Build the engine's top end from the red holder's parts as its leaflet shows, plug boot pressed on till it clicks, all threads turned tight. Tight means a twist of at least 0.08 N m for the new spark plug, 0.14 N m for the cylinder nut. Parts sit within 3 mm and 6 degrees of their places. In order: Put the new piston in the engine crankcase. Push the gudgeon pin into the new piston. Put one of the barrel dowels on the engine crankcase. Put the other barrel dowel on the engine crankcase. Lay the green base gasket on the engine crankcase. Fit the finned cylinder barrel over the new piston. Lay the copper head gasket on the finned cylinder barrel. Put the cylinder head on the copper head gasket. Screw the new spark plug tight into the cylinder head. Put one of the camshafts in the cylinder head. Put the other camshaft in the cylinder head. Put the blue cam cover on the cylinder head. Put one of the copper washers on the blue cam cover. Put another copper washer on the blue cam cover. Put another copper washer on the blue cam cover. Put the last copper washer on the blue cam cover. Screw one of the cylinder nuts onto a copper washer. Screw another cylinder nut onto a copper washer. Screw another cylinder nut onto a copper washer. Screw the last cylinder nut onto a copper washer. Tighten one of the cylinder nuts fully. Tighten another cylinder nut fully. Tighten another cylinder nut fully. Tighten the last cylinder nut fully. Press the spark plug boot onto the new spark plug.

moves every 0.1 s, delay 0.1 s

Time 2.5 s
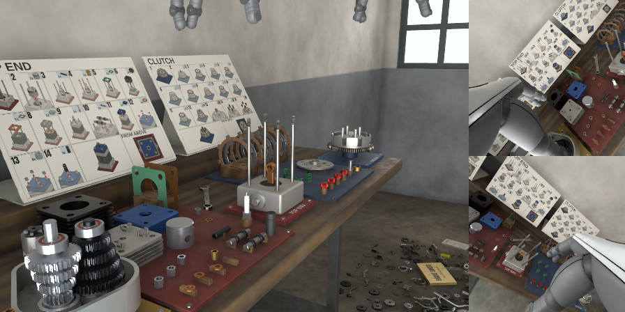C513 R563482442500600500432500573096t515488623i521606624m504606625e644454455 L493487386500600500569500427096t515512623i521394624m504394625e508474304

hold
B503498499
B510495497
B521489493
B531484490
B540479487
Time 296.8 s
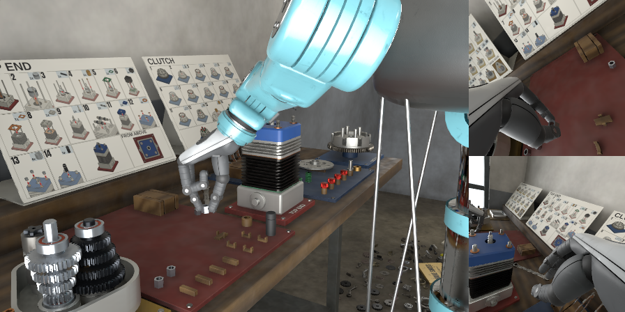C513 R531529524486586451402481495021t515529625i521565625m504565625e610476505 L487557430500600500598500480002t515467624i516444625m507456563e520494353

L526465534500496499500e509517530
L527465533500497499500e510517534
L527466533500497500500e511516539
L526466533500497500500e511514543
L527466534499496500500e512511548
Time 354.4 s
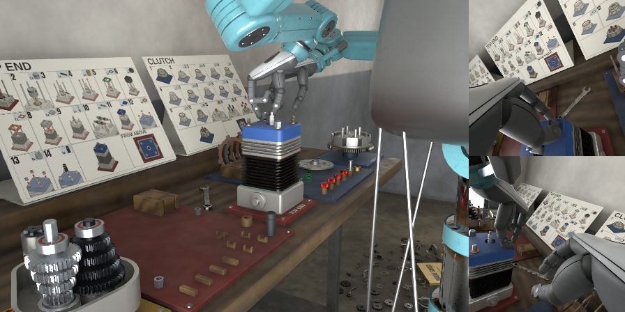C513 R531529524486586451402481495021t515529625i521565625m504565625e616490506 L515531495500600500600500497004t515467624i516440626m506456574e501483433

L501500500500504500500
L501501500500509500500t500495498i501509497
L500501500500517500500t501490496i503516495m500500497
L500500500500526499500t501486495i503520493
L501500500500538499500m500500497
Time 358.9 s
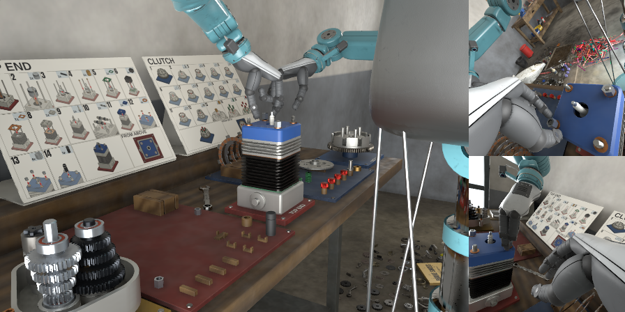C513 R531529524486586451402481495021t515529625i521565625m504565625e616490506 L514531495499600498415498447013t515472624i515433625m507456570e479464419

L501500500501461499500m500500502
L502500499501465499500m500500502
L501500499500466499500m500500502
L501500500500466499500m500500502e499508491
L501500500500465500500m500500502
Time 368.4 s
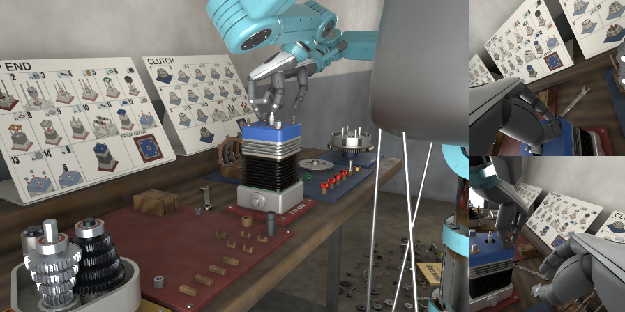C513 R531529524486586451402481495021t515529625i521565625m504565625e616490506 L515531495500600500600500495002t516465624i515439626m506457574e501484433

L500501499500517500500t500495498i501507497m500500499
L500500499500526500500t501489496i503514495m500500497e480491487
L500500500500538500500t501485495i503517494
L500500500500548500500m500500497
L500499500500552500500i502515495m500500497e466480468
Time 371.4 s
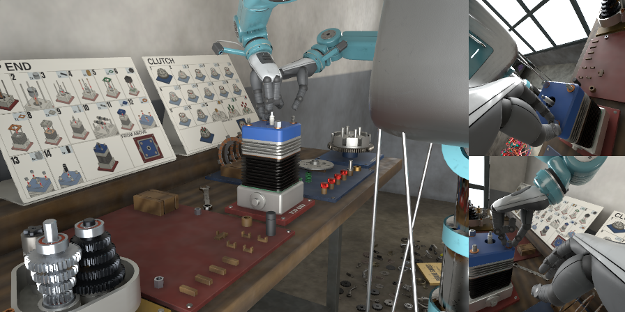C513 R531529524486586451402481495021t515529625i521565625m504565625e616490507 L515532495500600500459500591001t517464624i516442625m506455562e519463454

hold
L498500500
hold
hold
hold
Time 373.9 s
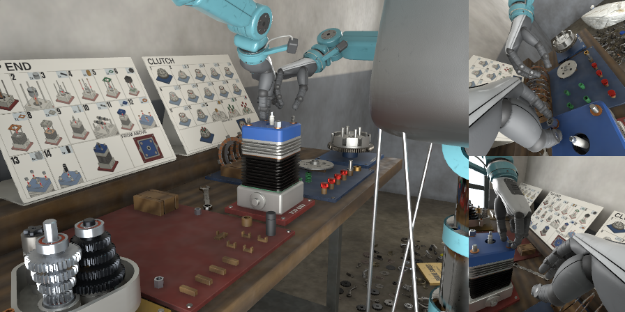C513 R531529524486586451402481495021t515529625i521565625m504565625e616490507 L515532494500600498494498400012t515472624i515434625m507457574e476466410

L500500502501446500500
L500500502501445501500
L500500501500445501500e528522532
L500500501500445501500
L500500501499446501500
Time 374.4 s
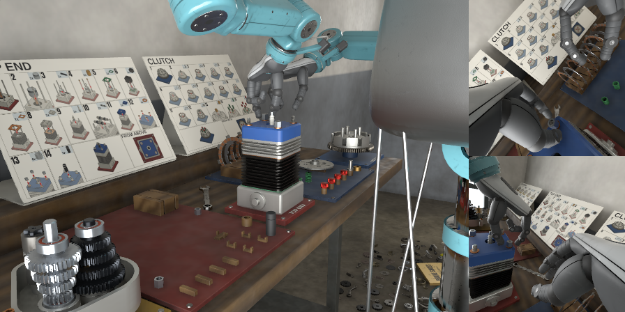C513 R531529524486586451402481495021t515529625i521565625m504565625e616490506 L515531495501600500581500441012t515472624i515434625m507457574e489479422

L500501500499446501500e539516533
L501501499499459501500
L501501499499481500500
hold
hold
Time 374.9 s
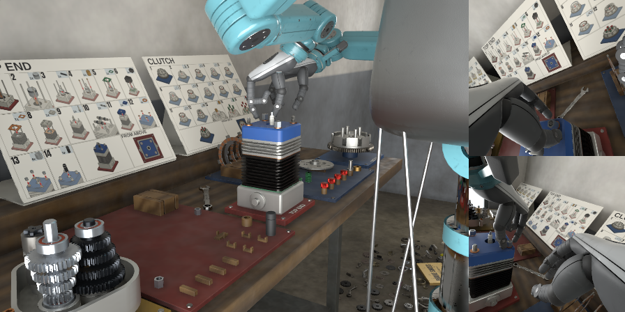C513 R531529524486586451402481495021t515529625i521565625m504565625e616490506 L515531495500600500600500494012t515472624i515434625m507457574e501484432

hold
hold
hold
L501500501
hold
L501500500
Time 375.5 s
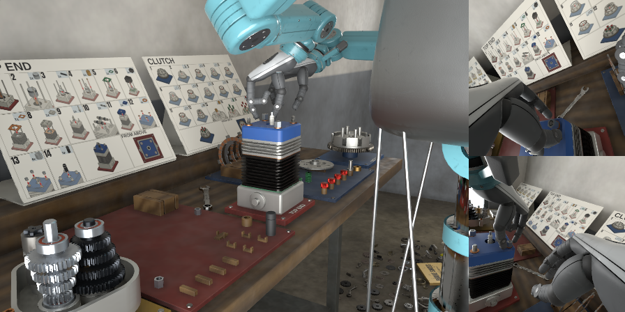C513 R531529524486586451402481495021t515529625i521565625m504565625e616490506 L515531495500600500600500494012t515472624i515434625m507457574e501484432

hold
hold
Lt500498500i500503500
L500500500500501500500t500496500i500505500
hold
Lt500496500i500505500
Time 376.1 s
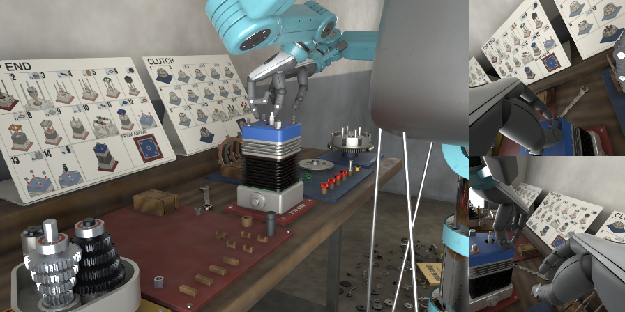C513 R531529524486586451402481495021t515529625i521565625m504565625e616490506 L515532495500600500600500493008t515470624i515437625m507457574e501484432

Lt500497500i501505500
Lt500497500i501505500
L501500500500504500500t500497501i500500499
L501500500500509500500t500497500i500499499
L501500500500517500500t500495500
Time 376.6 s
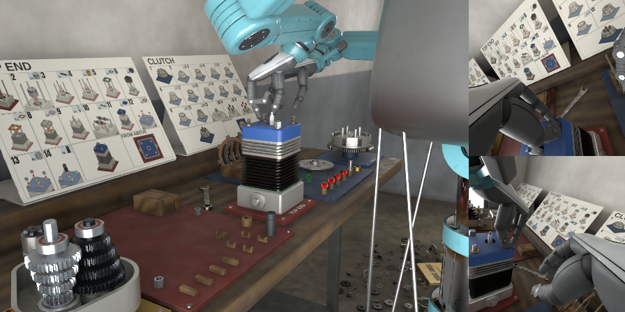C513 R531529524486586451402481495021t515529625i521565625m504565625e616490506 L515531495500600500599500489003t515466625i516439626m507457574e500484431

L500500500500526500500t500494500
L499500500500538500500t500495499i500505499e472487479
L499500500500547500500t501490496i502512497m500500497
L499501499500552499500t501485494i503517495e466479467
L499501499500553499500i503515495m500500497
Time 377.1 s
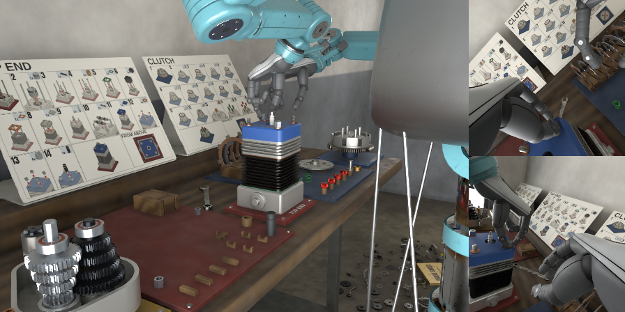C513 R531529524486586451402481495021t515529625i521565625m504565625e616490506 L515532495500600499572500431000t516463625i516440625m507456572e486477419

L498500499500553500500t500484494i502514495m500500497
L498500499500553499500m500500497e478474478
L497500499500547499500m500500497
L497500500500541499500e489471498
L497500501500538499500t500486495m500500497
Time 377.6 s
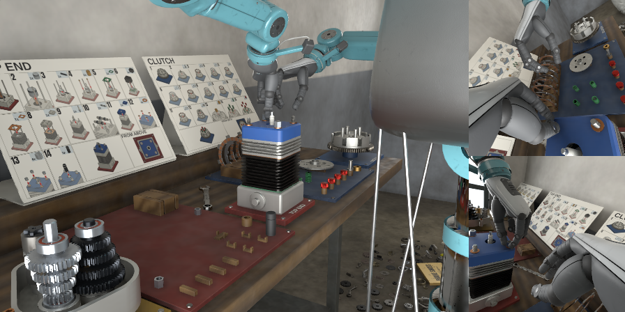C513 R531529524486586451402481495021t515529625i521565625m504565625e616490506 L516532494500600499487499401000t517461624i516442625m507456568e476464411

L496499501500535500500
L496499502501532500500
L496500503500532500500t499487495m500500497
L496500503500537500500e511520513
L497499503500542499500e516524518
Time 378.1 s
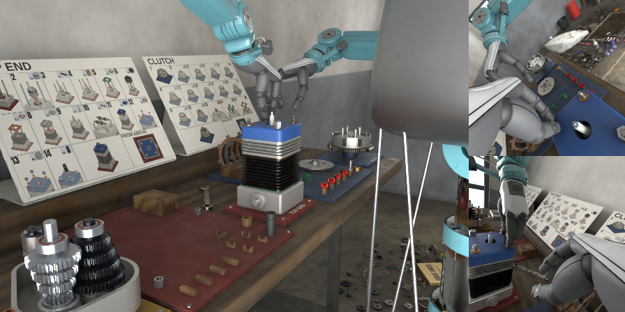C513 R531529524486586451402481495021t515529625i521565625m504565625e616490506 L515532494499600499430499429000t518461624i516442625m507456564e477462416

L498500503500546499500m500499499
L498500504500550499500
L499499504500553500500
L500499504500553500500
L501500504500553500500
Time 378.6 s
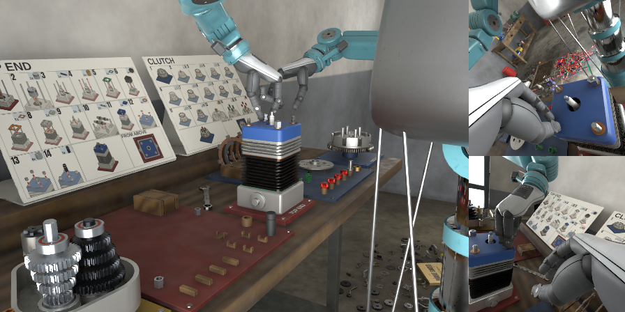C513 R531529524486586451402482495021t515529625i521565625m504565625e616490506 L514532494500600500401500511000t518461624i516442625m507455563e492466436

L501500504500554500500t496487495i502514495
L502499503500554500500
L503499503500554500500
L504499503499542500500
L504499502499521501500
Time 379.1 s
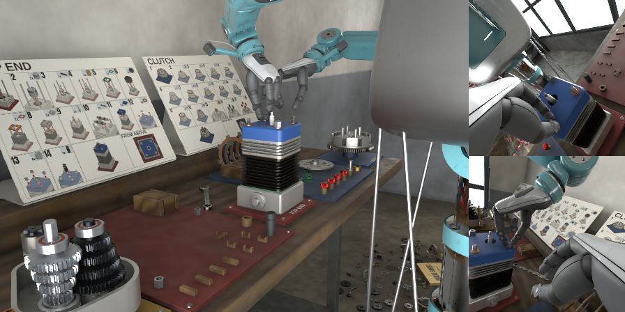C513 R531529524486586451402482495021t515529625i521565625m504565625e615490506 L514532495501600500453500588000t517461624i517441625m507455563e520464455

hold
hold
L502500501t498491497i501511496
L501499501t499497499i500504499e514500504
L501497501t501501500i500499500e504498502
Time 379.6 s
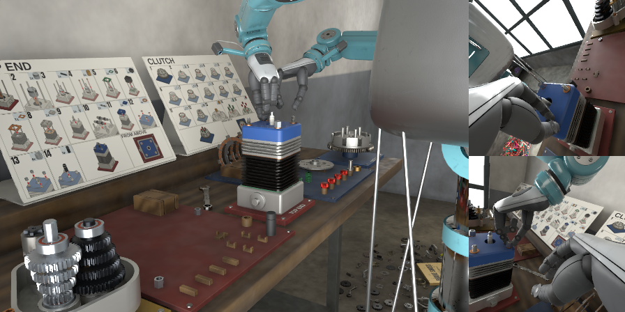C513 R531529524486586451402481495021t515529625i521565625m504565625e616490506 L513532495500600500463500593000t516461624i516441625m507455563e524463456

L501494501t501501500i500499500e487496497
L501491500t501502500i500499500e480494497
L501491500t500503500i500499500e486494497
Lt500508500i500495499m500500502e493497499
Lt499508501i499496500
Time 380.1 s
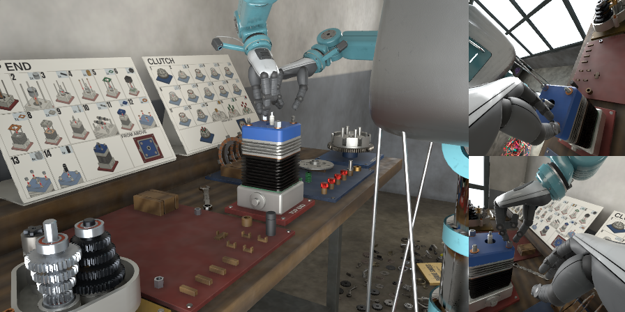C513 R531529524486586451402481495021t515529625i521565625m504565625e616490506 L514528496500600500463500593002t517464624i516438626m507455563e518461455

Lm500502507
Lt499504500m500502508
Lt499502500m500502505
Lm499501503
L500500499m499500502
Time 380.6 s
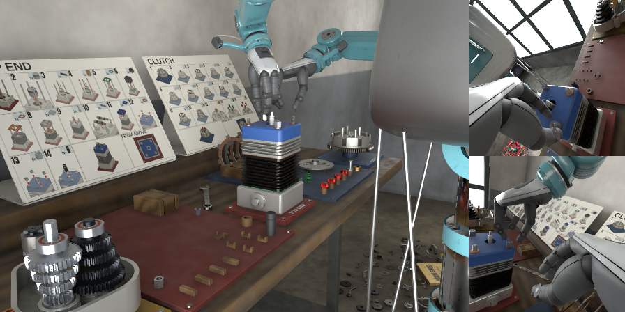C513 R531529524486586451402481495021t515529625i521565625m504565625e616490506 L514529495500600500462500593011t516471624i515434626m507458571e518461455

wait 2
Lm500499501
Lm500499501
Lm500499501
L501500500500499500500m500499501
L503499500500497500500
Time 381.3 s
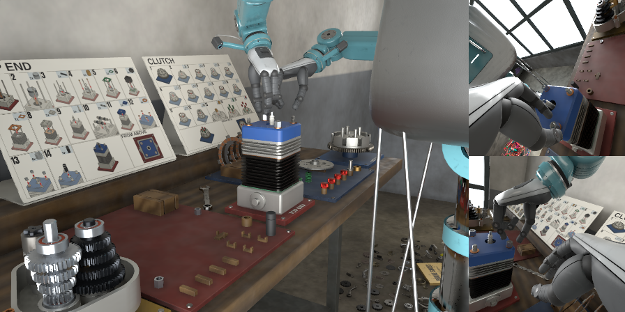C513 R531529524486586451402481495021t515529625i521565625m504565625e616490506 L514528495500600500462500593011t515472624i515434626m506457573e517461454

L504499499500492500500
L502500499500485500500
L500500500500473499500
L499501500500459500500
L499500500500449500500
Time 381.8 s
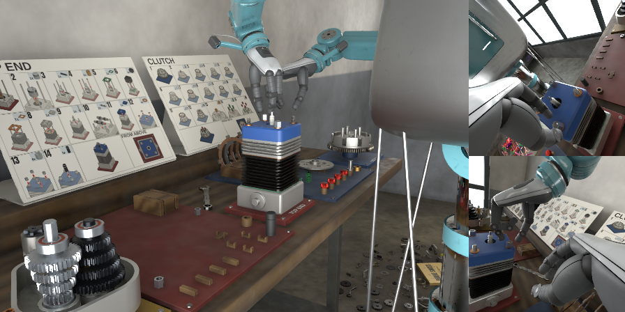C513 R531529524486586451402481495021t515529625i521565625m504565625e616490506 L515528495500600500435500576012t515472624i515434626m506456574e507462449

L499499499501446500500e446505457
L500499499501445500500
L501500499500445499500e458504450
L500500499501446499500
L500500499501447499500e470495454
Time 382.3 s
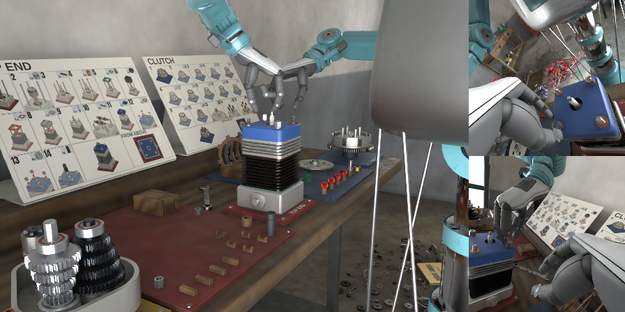C513 R531529524486586451402481495021t515529625i521565625m504565625e616490506 L515528495499600499401499486012t515472624i515434626m506456574e483465425

L500500500501450500500
L501500500501457500500
L502500499501462499500
L502500499500463499500e494501484
L502500499500463499500e500519485
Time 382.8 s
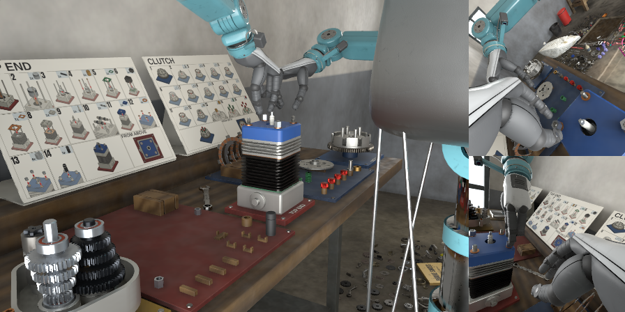C513 R531529524486586451402481495021t515529625i521565625m504565625e616490506 L515528495499600499444499417012t515472624i515434626m506456574e475461411

L500500500500462500500e505528487
L499500501500458500500
L500500502501451500500
L500500502501447501500
L500499501500445501500
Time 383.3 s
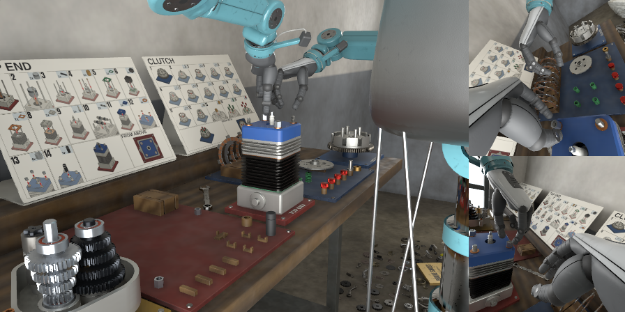C513 R531529524486586451402481495021t515529625i521565625m504565625e616490506 L515528495501600499520499402012t515472624i515434626m506456574e481475411

L500500501500444501500e528521533
L500500501500445501500
L500500501500448501500
L501501500499453501500e534512532
L502501500498459500500e521490534
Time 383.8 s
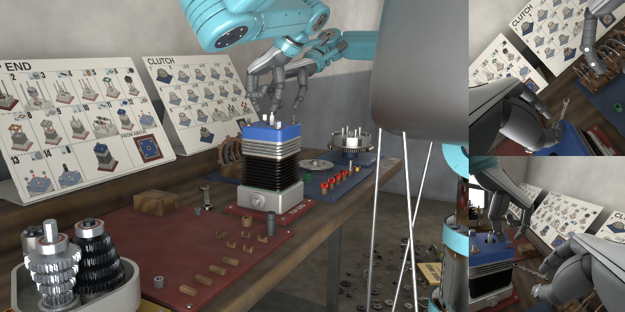C513 R531529524486586451402481495021t515529625i521565625m504565625e616490506 L515528495501600501593500463012t515472624i515434626m506456574e497485427

L501500500499473501500e507481525
hold
hold
hold
L500500501500486500500e501482514
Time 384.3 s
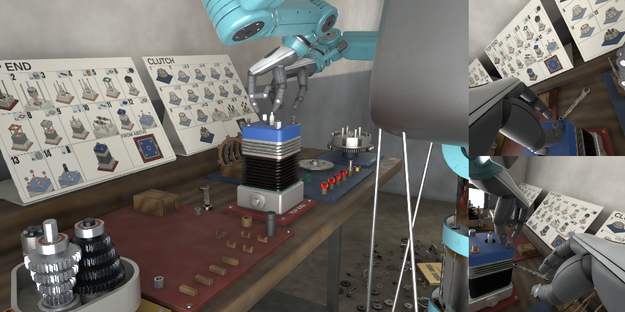C513 R531529524486586451402481495021t515529625i521565625m504565625e616490506 L515528495500600500600500494012t515472624i515434626m506456574e499480434

L499501501500472500500e505469525
L499501501500469500500e509472524
L500502500500473500500e511483518
L500506499500484500500e508492510
L500510500e504498504
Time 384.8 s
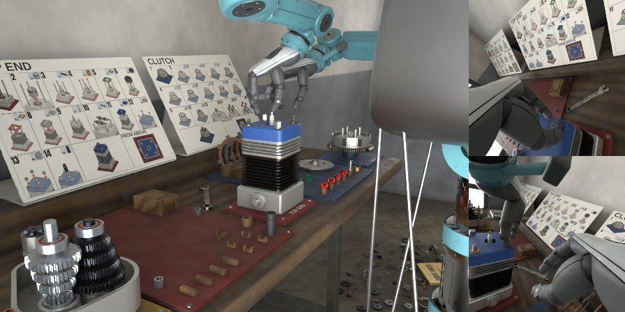C513 R531529524486586451402481495021t515529625i521565625m504565625e616490506 L515529495499600500593501537012t515472624i515434626m506456574e503469444

L499507500e501500501
L500503500
L500500500
hold
Lt500497500i500503500
Lt500495500i500505500
Lt500495500i500506500
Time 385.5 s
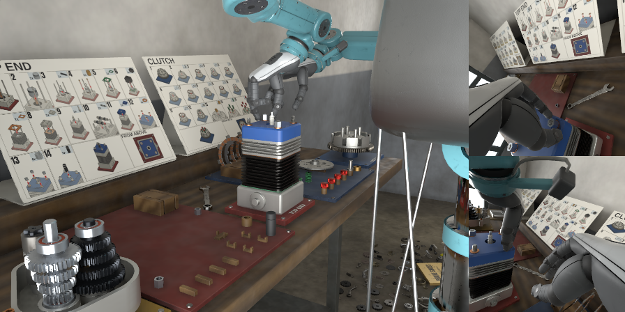C513 R531529524486586451402481495021t515529625i521565625m504565625e616490507 L515532495500600500592500538010t515471624i516436626m506456574e503469444

Lt499495500i500506500
Lt500495500i501506500
Lt500495500i500501500
Lt501497499i501505499
Lt501492497i502510496m500500498
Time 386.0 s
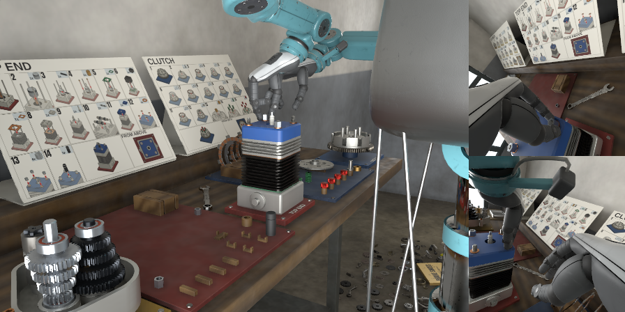C513 R531529524486586451402481495021t515529625i521565625m504565625e616490507 L515532495500600500592500538002t515465625i516441626m506456574e503469444

Lt501487495i503516494m500500497
Lt501485494i503517493m500500497
Lm500500497
Li502516494m500500497
Lt502485495m500500497
Lm500500497
hold
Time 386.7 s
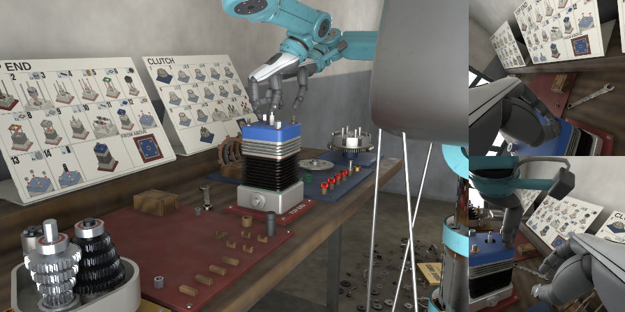C513 R531529524486586451402481495021t515529625i521565625m504565625e616490506 L515532495500600500592500538000t515465624i517442626m506456568e503469444

Lm500500497e501505498
hold
Lm500500497e502507498
L500500500500503500500
L500500500500508500500e495497498
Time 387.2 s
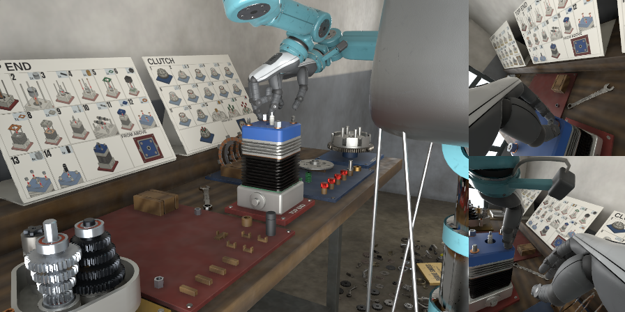C513 R531529524486586451402481495021t515529625i521565625m504565625e616490506 L515532495500600500593500537000t515464624i517442626m506456564e504472443

L500500500500517500500m500499498
L500500500500526499500
L500500500500538499500e476488486
L500500500500547500500
L500500500500551500500
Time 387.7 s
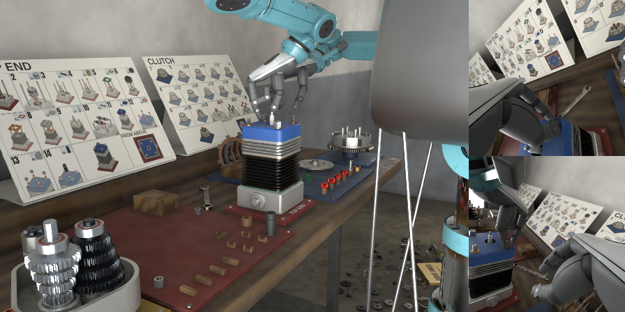C513 R531529524486586451402481495021t515529625i521565625m504565625e616490506 L515532495500600500598500480001t515464624i516442626m506455562e493466437

L500500500500552500500
L501500499500553499500
L501500499500553499500
L501500499500552499500e477479470
L501500499499552499500
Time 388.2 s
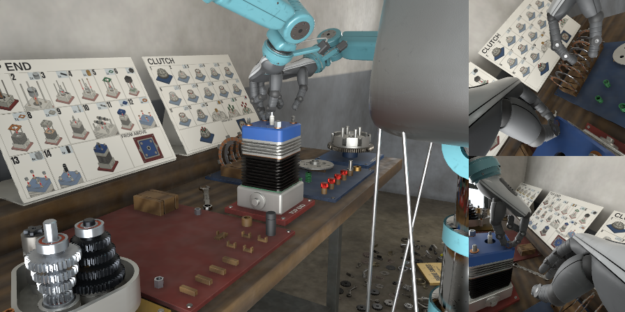C513 R531529524486586451402481495021t515529625i521565625m504565625e616490506 L515532495500600500538500408001t515464624i516442626m506455562e478457421

L501501499499552499500e489472488
L501501498499549499500
L500500499500535499500
L500500499500520499500t503487496e506475513
L501500499500512499500
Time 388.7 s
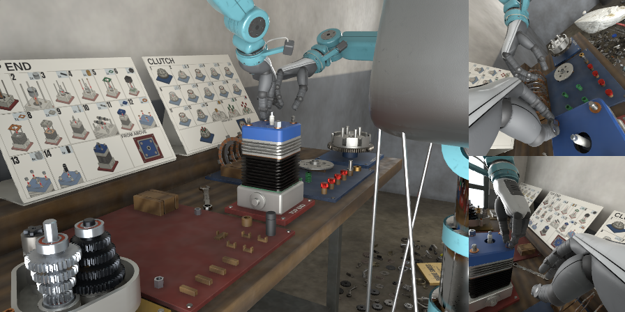C513 R531529524486586451402482495021t515529625i521565625m504565625e616490506 L515532495500600500466500406000t515463624i516441626m506455562e477442420

L501501499499511499500
L500500499499510500500e511481518
L499500500499510501500
L500500500499510500500
L501500499499511500500
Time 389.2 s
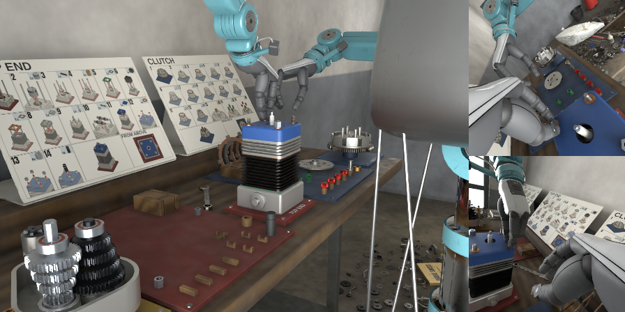C513 R531529524486586451402481495021t515529625i521565625m504565625e616490507 L515532495500600500448500415001t516464624i516441626m506455562e479438424

L500500499499511500500
L500501500499518500500e495534487
L500500499499528500500e500546491
L499500498499536499500
L499501499500543499500
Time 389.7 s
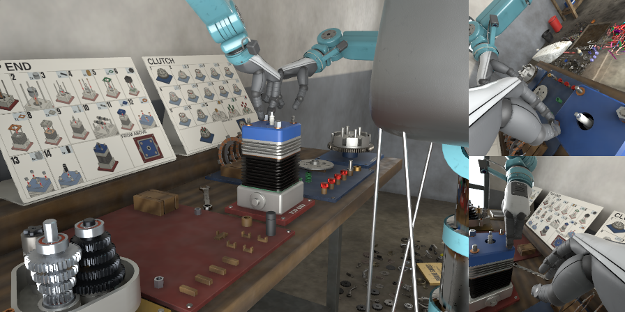C513 R531529524486586451402481495021t515529625i521565625m504565625e616490506 L514532495500600499417499444000t516463624i516441626m506455562e478456420

L500501499500549500500
L500501499500552500500
L500501499499553500500e539503547
L500501499499553501500
L500501500500553501500
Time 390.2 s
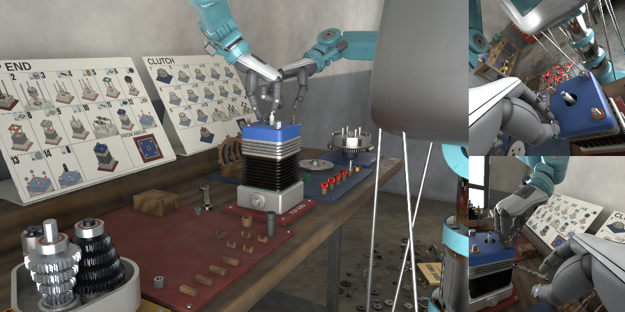C513 R531529524486586451402482495021t515529625i521565625m504565625e616490506 L515532495501600500406501534001t516464624i516441626m506455562e496462441

L499500500500553501500
L499500499500552501500
L500500499500536501500
hold
L498500499500503501500
